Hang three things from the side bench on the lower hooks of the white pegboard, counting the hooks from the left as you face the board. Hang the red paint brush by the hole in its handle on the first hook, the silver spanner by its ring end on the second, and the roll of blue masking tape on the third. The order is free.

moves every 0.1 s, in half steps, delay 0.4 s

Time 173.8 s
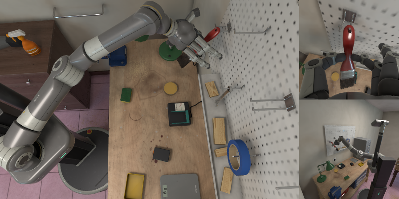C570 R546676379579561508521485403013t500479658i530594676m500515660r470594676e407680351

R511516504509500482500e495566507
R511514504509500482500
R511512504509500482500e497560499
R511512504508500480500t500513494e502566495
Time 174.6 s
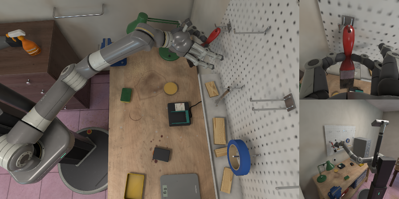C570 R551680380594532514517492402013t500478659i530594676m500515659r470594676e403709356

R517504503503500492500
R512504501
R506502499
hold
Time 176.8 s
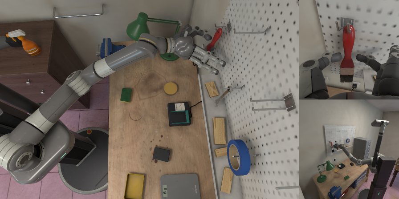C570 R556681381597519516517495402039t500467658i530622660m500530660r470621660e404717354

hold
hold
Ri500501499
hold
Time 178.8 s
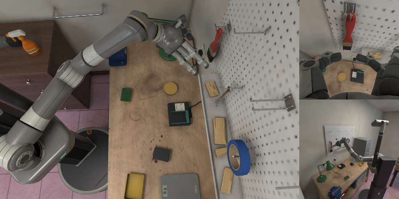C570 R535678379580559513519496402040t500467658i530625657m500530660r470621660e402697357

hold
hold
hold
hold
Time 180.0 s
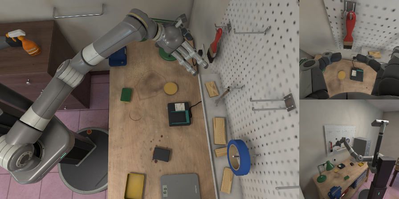C570 R535678379579560513519496402040t500467658i530625657m500530660r470621660e402696357

hold
hold
hold
hold
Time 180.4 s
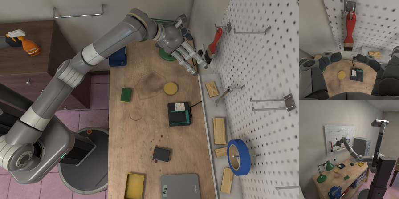C570 R535678379579560513519496402040t500467658i530625657m500530660r470621660e402696357

hold
hold
hold
hold
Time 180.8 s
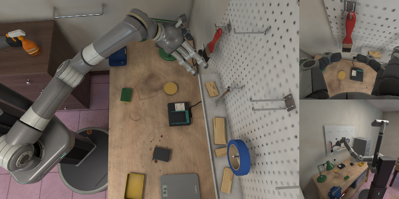C570 R535678379579560513519496402040t500467658i530625657m500530660r470621660e402696357

hold
hold
hold
hold
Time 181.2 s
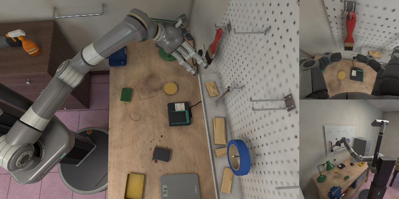C570 R535678379579560513519496402040t500467658i530625657m500530660r470621660e402696357

hold
hold
hold
hold
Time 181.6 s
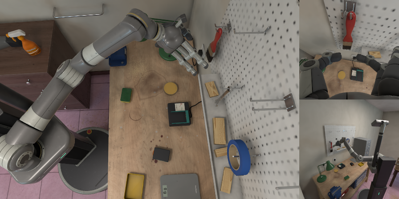C570 R535678379579560513519496402040t500467658i530625657m500530660r470621660e402696357

hold
hold
hold
hold
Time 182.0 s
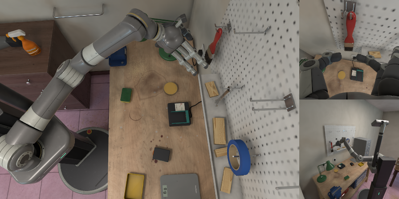C570 R535678379579560513519496402040t500467658i530625657m500530660r470621660e402696357

hold
hold
hold
hold
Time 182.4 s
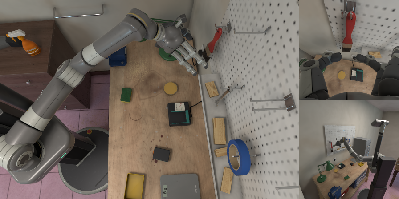C570 R535678379579560513519496402040t500467658i530625657m500530660r470621660e402696357

hold
hold
hold
hold
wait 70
done
